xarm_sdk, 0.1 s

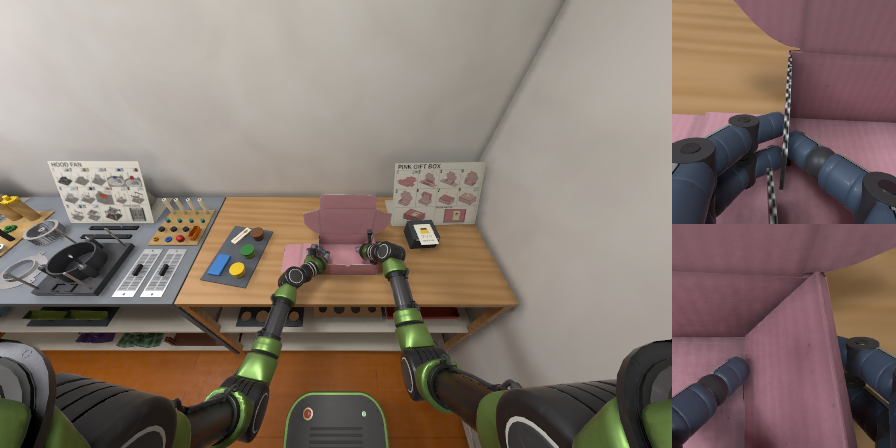R 699 -153 33, 69 -16 -70, -1 -98 22, 38, tips 0 -30 145, 12 27 147, -12 22 147. L 671 77 51, 90 -1 -44, -3 -100 -3, 0, tips 0 8 144, 12 -6 147, -12 -6 145. Base. Head 0 48. Camera 107 0 838, 67 0 -74, 0 -100 0
right.set_servo_cartesian([698.8, -153.4, 33.1, 162.6, -42.8, 11.5])
right.set_gripper_position(255)
right.move_thumb(0.0, -30.4, 145.3)
right.move_index(11.5, 27.3, 146.8)
right.move_middle(-11.5, 21.7, 147.0)
left.set_servo_cartesian([670.9, 77.0, 50.7, -175.6, -63.7, -5.7])
left.set_gripper_position(0)
left.move_thumb(0.0, 7.7, 143.9)
left.move_index(11.5, -6.3, 147.1)
left.move_middle(-11.5, -5.6, 145.4)
base.move(0.0, 0.0, 0.0)
head.move(0.0, 48.0)

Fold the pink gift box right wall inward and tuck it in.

right.set_servo_cartesian([700.2, -156.3, 31.6, 163.3, -42.8, 11.1])
right.set_gripper_position(237)
right.move_thumb(0.0, -30.1, 145.2)
right.move_index(11.5, 28.7, 146.7)
right.move_middle(-11.5, 15.7, 147.0)
left.set_servo_cartesian([668.5, 74.8, 35.7, -179.6, -65.9, -1.3])
left.move_thumb(0.0, -18.0, 128.1)
left.move_index(11.5, 16.8, 133.8)
left.move_middle(-11.5, 15.5, 134.1)
base.move(0.2, -0.1, 0.0)
head.move(0.2, 48.0)
